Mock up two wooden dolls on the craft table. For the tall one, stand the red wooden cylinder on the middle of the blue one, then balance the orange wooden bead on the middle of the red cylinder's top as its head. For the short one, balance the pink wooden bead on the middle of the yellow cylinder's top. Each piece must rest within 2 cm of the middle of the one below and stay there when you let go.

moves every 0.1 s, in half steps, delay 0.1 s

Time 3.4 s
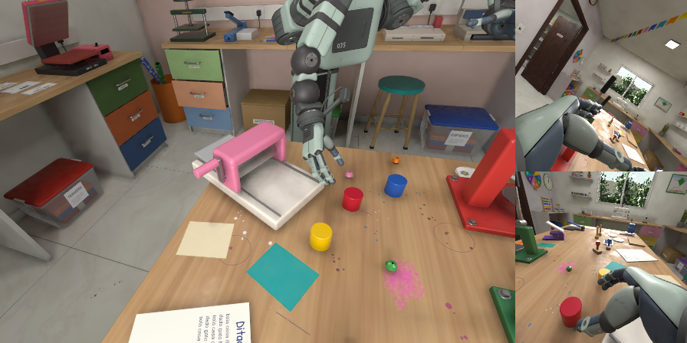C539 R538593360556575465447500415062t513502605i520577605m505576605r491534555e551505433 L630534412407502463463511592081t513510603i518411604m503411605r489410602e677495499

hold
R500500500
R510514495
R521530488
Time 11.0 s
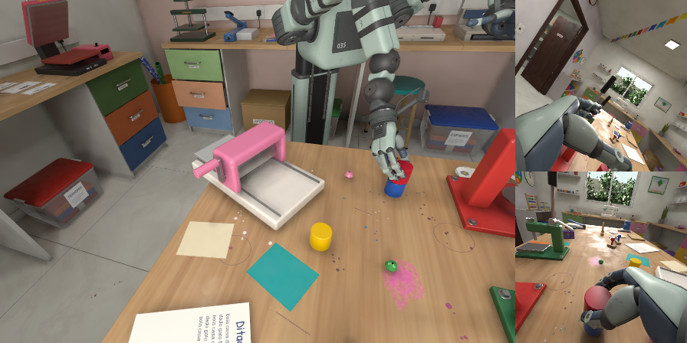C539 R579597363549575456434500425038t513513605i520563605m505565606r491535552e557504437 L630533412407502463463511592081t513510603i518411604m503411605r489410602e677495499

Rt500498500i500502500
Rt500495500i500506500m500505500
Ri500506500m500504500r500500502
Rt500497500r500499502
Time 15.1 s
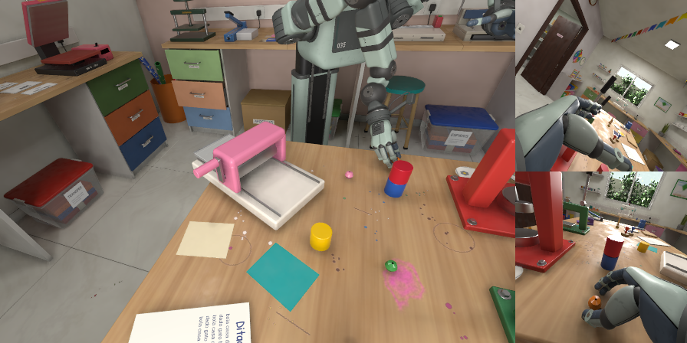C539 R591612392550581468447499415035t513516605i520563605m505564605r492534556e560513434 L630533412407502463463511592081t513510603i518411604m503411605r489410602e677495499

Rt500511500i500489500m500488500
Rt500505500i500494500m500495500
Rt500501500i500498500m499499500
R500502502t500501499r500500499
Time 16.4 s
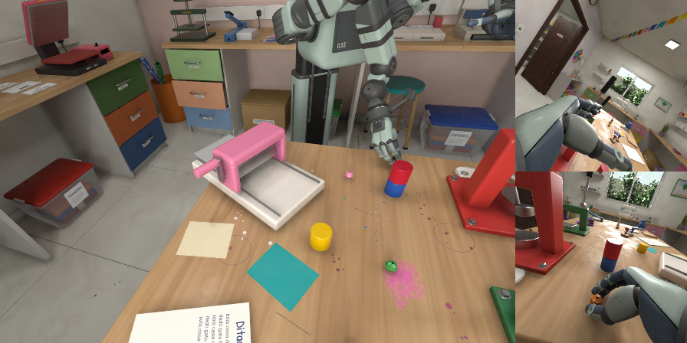C539 R591609392550581469447500415017t513524605i520552606m505556606r492534554e559509435 L630534412407502463463511592081t513510603i518411604m503411605r489410602e677495499

R478424484500506500500
R477432470498510500500
R471436453498514500500
R465434441498520502500
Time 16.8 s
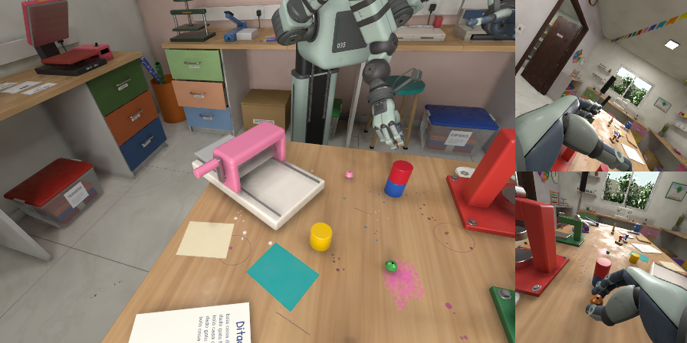C539 R586593388548581466443499418016t512524604i520551605m505555605r492534554e549496439 L630533412407502463463511592081t513510603i518411604m503411605r489410602e677495499

R461438434498524502500
R459448434496528502500
R463468442496528500500
R471488453498526500500
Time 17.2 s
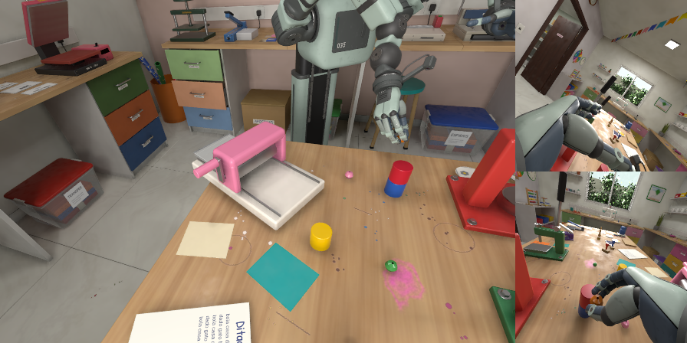C539 R580582375541581458431497427016t512524604i520551605m505555605r492534554e545493440 L630533412407502463463511592081t513510603i518411604m503411605r489410602e677495499

R481510472498522502500
R491524487498518502500
R496520496498510500500
hold
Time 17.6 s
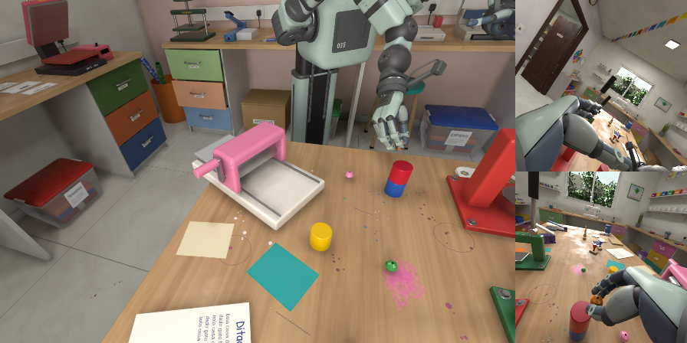C539 R575584368532581451420495440016t512524604i520551605m505555605r492534554e550498437 L630534412407502463463511592081t513510603i518411604m503411605r489410602e677495499

hold
hold
R498500502
hold
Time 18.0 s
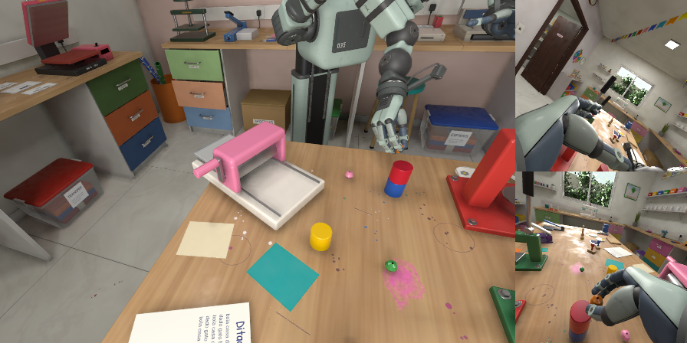C539 R575584368532580450420495441016t512524604i520551605m505555605r492534554e550498437 L630533412407502463463511592081t513510603i518411604m503411605r489410602e677495499

hold
R498500502
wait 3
R507508491
R516516480
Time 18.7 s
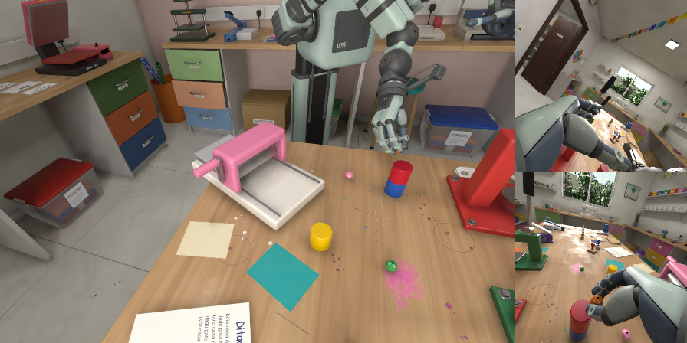C539 R575584368532580450420495441016t512524604i520551605m505555605r492534554e550499437 L630533412407502463463511592081t513510603i518411604m503411605r489410602e677495499

R516522480
R509524487
R504520496500500500500
R498516500
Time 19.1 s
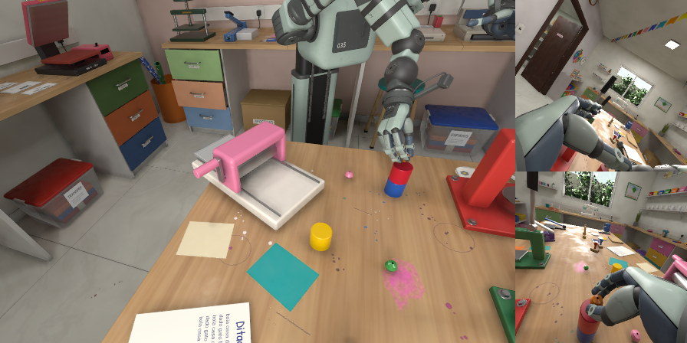C539 R578589364532581450420495441016t512524604i520551605m505555605r492534554e553504435 L630534412407502463463511592081t513510603i518411604m503411605r489410602e677495499

hold
hold
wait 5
Rt500501500m500499500
R498496502t499500500m500499500
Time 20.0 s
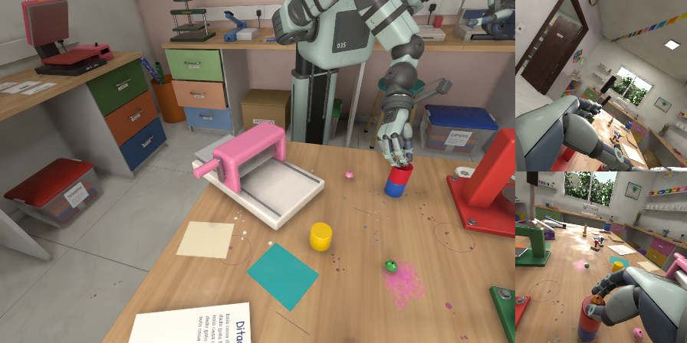C539 R578591364532581450420495441016t512524604i520551605m505555605r492534554e553505435 L630533412407502463463511592081t513510603i518411604m503411605r489410602e677495499

Rt500499500i500501500m500501500
Rt500499500
Rt500499500i500502500m500502500
Rt500498500i500502500m500502500
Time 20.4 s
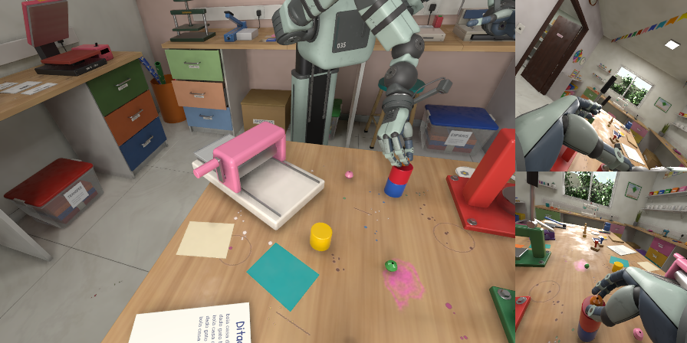C539 R578590364532581450420495441018t512523604i520552605m505556605r492534554e553505435 L630533412407502463463511592081t513510603i518411604m503411605r489410602e677495499

Rt500495500i500507500m500505500
Ri500507500m500503500r500500501
Rm500502500
Rt501499500
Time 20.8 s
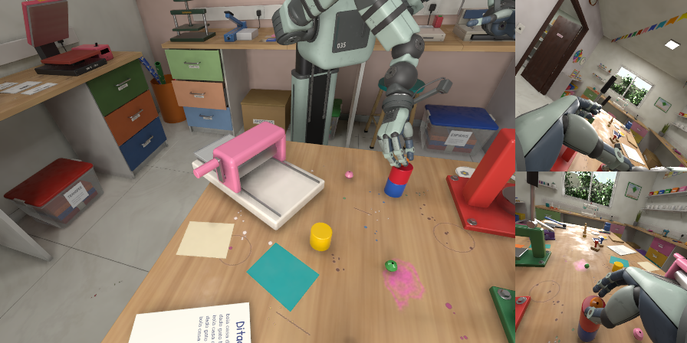C539 R578590364532581450420495441027t512519604i520557605m505560605r492534554e553505435 L630533412407502463463511592081t513510603i518411604m503411605r489410602e677495499

R494490505t501498500i500504501m500503500
R489476511t501494500i500507501m500506500
R484458520t500493500i500507500m500506500
R479448528500502500500t500495500
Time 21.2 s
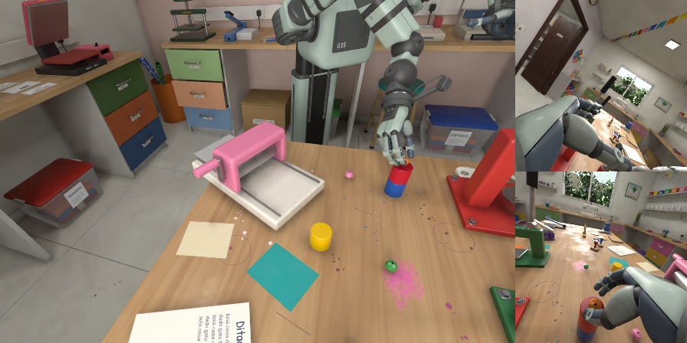C539 R578588365532581450420495441033t513517604i520563606m505563605r492534555e552503435 L630534412407502463463511592081t513510603i518411604m503411605r489410602e677495499

R473454531
R467476532502504498500
R462502534502506498500
R452520538502508498500
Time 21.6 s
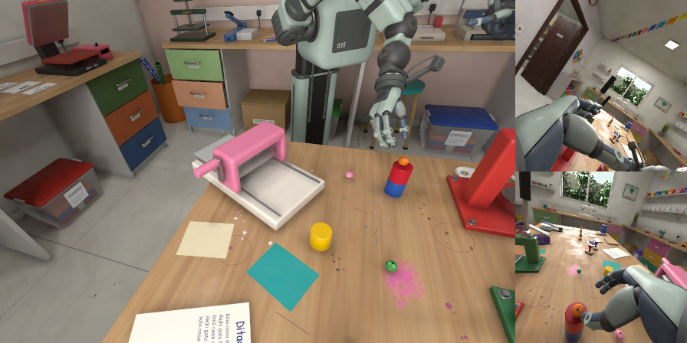C539 R572580372531581450418496442042t513512604i520567605m505567605r492534555e546494439 L630533412407502463463511592081t513510603i518411604m503411605r489410602e677495499

R441530545502508498500
R431536554504510498500
R432538556504510498500
R437534551502508500500
